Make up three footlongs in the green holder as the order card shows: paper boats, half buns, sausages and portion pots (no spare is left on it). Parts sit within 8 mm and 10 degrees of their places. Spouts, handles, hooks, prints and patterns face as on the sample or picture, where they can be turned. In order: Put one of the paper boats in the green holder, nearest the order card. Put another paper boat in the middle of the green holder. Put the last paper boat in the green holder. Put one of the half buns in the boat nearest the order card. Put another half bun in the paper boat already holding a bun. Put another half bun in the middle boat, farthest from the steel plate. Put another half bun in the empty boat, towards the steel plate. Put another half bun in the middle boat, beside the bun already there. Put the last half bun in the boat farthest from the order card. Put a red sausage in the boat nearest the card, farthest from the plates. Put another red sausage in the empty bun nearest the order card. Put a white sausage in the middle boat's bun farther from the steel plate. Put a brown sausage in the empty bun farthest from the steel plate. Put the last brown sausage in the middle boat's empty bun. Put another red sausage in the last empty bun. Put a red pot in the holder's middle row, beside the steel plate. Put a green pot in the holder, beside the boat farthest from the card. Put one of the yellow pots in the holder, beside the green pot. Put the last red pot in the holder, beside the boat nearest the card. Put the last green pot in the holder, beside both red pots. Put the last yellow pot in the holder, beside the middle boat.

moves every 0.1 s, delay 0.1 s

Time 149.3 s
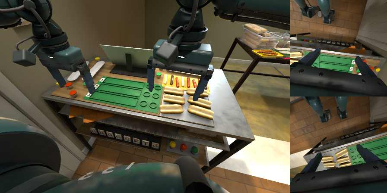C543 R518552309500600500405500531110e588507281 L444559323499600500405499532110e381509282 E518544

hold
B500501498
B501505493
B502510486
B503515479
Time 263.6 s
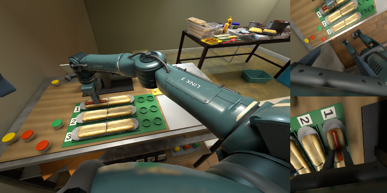C544 R436605352500600500481500598023e504540321 L435527289500600500587500451110e384501241 E476544

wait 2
R500495500
R500487500
R501473500
R503461501500501500500
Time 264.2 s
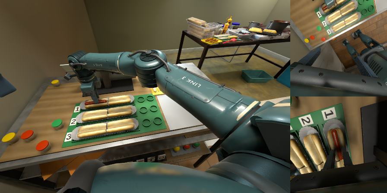C544 R436602351500600500481500598023e505537321 L435527289500600500587500451110e384501241 E476544

R513456506500506500500
R526455511500512500500
R543454518500519500500
R557454523500525500500
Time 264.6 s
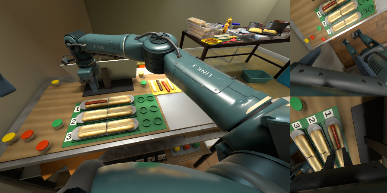C544 R444583355500600500493500600023e517526327 L435527289500600500587500451110e384501241 E476544

R565456526500528500500e558471515
R567461527499529500500e556475509
R567475527499529500500
R567491528499529499500
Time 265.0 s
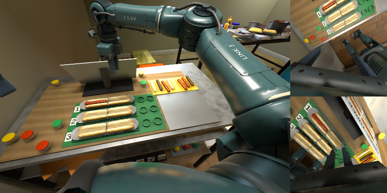C544 R472565367499600500535500594023e542516332 L435528289500600500587500451110e384501241 E476544

R567507528500530499500
R566519527500530499500
R566532527500529500500
R566542528500528500500
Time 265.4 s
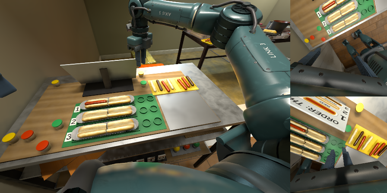C544 R501569379500600500572500569023e563520333 L435528289500600500587500451110e384501241 E476544

R563551527500527500500
R557555524500525499500
R542553517500519499500e514519498
R526547510500511500500
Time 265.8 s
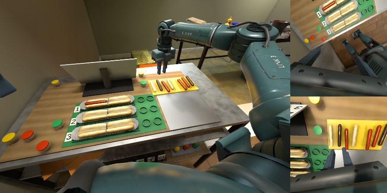C544 R528594391500600500594500534023e574530331 L435528289500600500587500451110e384501241 E476544

R511536505501505500500
R503526502
R500515500
R500507500
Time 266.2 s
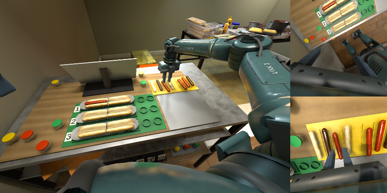C544 R531606392500600500595500530023e575535332 L435527289500600500587500451110e384501241 E476544

R500502500
hold
hold
hold
R499502499
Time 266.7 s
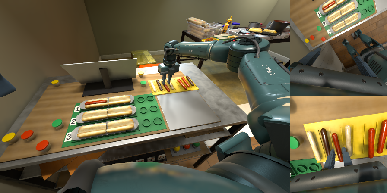C544 R531607392500600500595500530023e575535332 L435527289500600500587500451110e384501241 E476544

R499505498
R499509498
R500512499
R500512500
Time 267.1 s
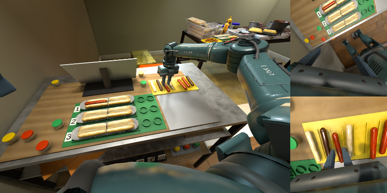C544 R531611391500600500595500530023e574536332 L435527289500600500587500451110e384501241 E476544

R500510500500500500497
R500505500500500500496
R500501500
R500500500500500500497
